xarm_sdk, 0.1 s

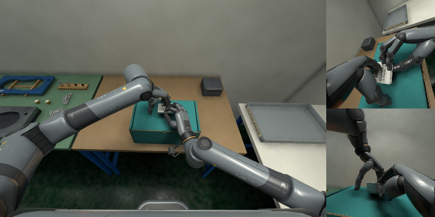R 490 -18 177, 63 57 -52, 72 -20 66, 5, tips 25 49 119, 25 61 124, 6 81 125, -16 81 121. L 534 22 168, -13 10 -99, -59 79 15, 77, tips 17 0 123, 28 -93 125, 6 -95 124, -17 -93 121. Base. Head 0 52. Camera 124 0 690, 62 0 -79, 0 -100 0
right.set_servo_cartesian([490.0, -18.2, 176.5, 128.4, -32.4, 108.8])
right.set_gripper_position(44)
right.move_thumb(25.0, 49.5, 118.9)
right.move_index(24.8, 61.0, 123.7)
right.move_middle(5.6, 80.8, 124.6)
right.move_ring(-15.6, 80.7, 121.5)
left.set_servo_cartesian([534.0, 22.0, 168.4, 171.1, -2.6, -143.0])
left.set_gripper_position(680)
left.move_thumb(16.9, -0.3, 123.3)
left.move_index(27.7, -92.6, 124.9)
left.move_middle(5.6, -94.6, 123.8)
left.move_ring(-16.8, -93.4, 121.2)
base.move(0.0, 0.0, 0.0)
head.move(0.1, 51.9)

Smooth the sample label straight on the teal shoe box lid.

right.set_servo_cartesian([490.9, -17.7, 176.1, 128.5, -32.4, 108.7])
right.set_gripper_position(0)
right.move_thumb(25.7, 55.8, 115.8)
right.move_index(24.7, 54.9, 121.6)
right.move_middle(5.6, 80.9, 124.6)
right.move_ring(-15.3, 80.9, 121.5)
left.set_servo_cartesian([533.3, 38.1, 162.3, 169.7, -2.9, -142.6])
left.set_gripper_position(672)
left.move_thumb(17.1, -0.6, 123.3)
left.move_index(27.7, -92.3, 125.1)
left.move_middle(5.6, -91.7, 124.8)
left.move_ring(-17.0, -93.7, 121.3)
